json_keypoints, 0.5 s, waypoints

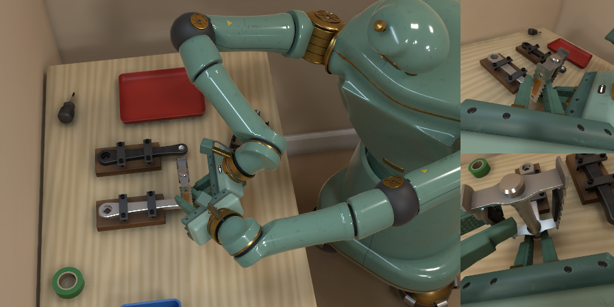R 614 -247 842, 50 -50 -70, -70 -71 1, 15. L 649 -233 897, -20 -91 -37, -98 21 2, 21. Camera 1229 378 2216, -44 -38 -81, -62 78 -2
{"right": {"points": [553.9, -186.5, 926.6, 626.3, -234.4, 842.0, 601.9, -259.3, 842.4]}, "left": {"points": [672.8, -124.6, 942.3, 628.8, -229.1, 897.8, 669.0, -237.6, 897.1]}}

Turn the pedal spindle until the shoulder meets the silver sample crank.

{"right": {"points": [559.7, -182.5, 926.5, 627.9, -237.3, 843.2, 606.3, -256.7, 843.3]}, "left": {"points": [673.4, -129.6, 942.4, 629.0, -233.7, 897.9, 667.7, -242.4, 897.3]}}
